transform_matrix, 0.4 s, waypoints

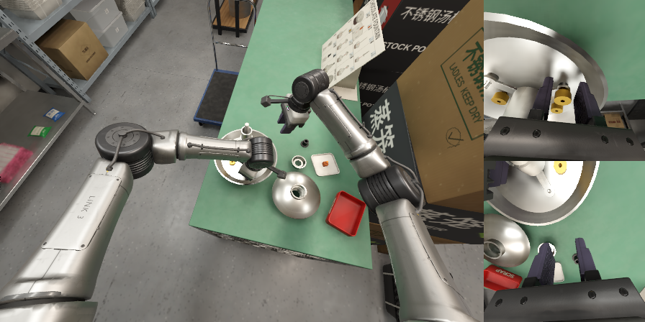R 621 -124 189, -4 19 -98, 98 20 0, 33. L 483 -6 90, 9 17 -98, -87 49 0, 33. Base. Camera 221 4 717, 43 3 -90, 6 -100 0
right matrix: -0.201 0.979 -0.037 0.621 0.961 0.204 0.187 -0.124 0.191 0.002 -0.982 0.189; gripper: 0.033
left matrix: -0.480 -0.872 0.092 0.483 -0.856 0.489 0.167 -0.006 -0.190 0.002 -0.982 0.090; gripper: 0.033
base: 0.000 0.000 0.000

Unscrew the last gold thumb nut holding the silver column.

right matrix: -0.201 0.979 -0.037 0.622 0.961 0.204 0.188 -0.125 0.191 0.002 -0.982 0.189
left matrix: -0.930 -0.319 0.180 0.479 -0.313 0.948 0.062 0.002 -0.191 0.001 -0.982 0.090
